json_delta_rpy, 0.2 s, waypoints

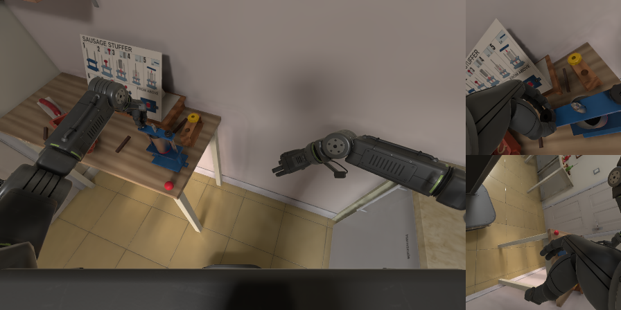R 450 -181 194, 37 2 -93, -31 95 -10, 60, tips 13 3 104, 20 75 106, 5 76 105, -9 34 55, -18 33 50. L 624 334 232, -16 7 -98, -99 0 16, 21, tips 13 -21 105, 20 -53 105, 5 -56 105, -9 -36 47, -18 -35 43. Base. Head 0 57. Camera 124 0 789, 54 0 -84, 0 -100 0

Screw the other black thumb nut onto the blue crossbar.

{"right": {"position": {"x": 0.1, "y": -0.2, "z": -0.1}, "rotation": {"roll": 0.0, "pitch": 0.1, "yaw": 0.0}, "thumb": {"thumb_x": 0.1, "thumb_y": 0.1, "thumb_z": 0.0}, "index": {"index_x": 0.0, "index_y": -0.7, "index_z": -0.1}, "middle": {"middle_x": 0.0, "middle_y": 0.7, "middle_z": 0.0}, "ring": {"ring_x": -0.1, "ring_y": 0.0, "ring_z": -0.7}, "little": {"little_x": -0.2, "little_y": 0.0, "little_z": -0.2}}, "left": {"position": {"x": -0.6, "y": 0.1, "z": -6.9}, "grip": 0.08, "thumb": {"thumb_x": 2.2, "thumb_y": -13.6, "thumb_z": -3.3}, "index": {"index_x": -1.9, "index_y": 10.5, "index_z": -3.7}, "middle": {"middle_x": 0.0, "middle_y": 3.1, "middle_z": -1.0}, "ring": {"ring_x": -0.2, "ring_y": -0.2, "ring_z": -0.1}, "little": {"little_x": 0.8, "little_y": 0.8, "little_z": 0.8}}, "base": {"forward": 0.1, "left": -0.1, "turn_left": 0.0}}
